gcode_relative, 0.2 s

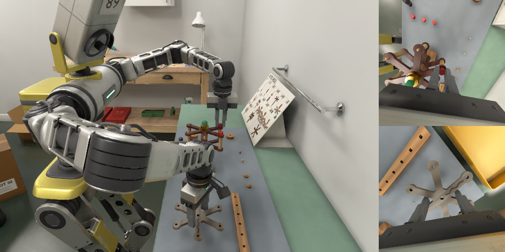R 390 -194 843, 0 0 -100, -51 -86 0, 62. L 473 150 971, 0 0 -100, 100 0 0, 14. Base. Camera 383 -716 1386, -3 90 -44, 100 4 0

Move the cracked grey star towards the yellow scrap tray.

T1 G91 G1 X0.0 Y0.0 Z0.0 A0.0 B0.0 C0.0 S57.8
T2 G91 G1 X0.0 Y-0.1 Z0.3 A0.0 B0.0 C0.0 S32.9
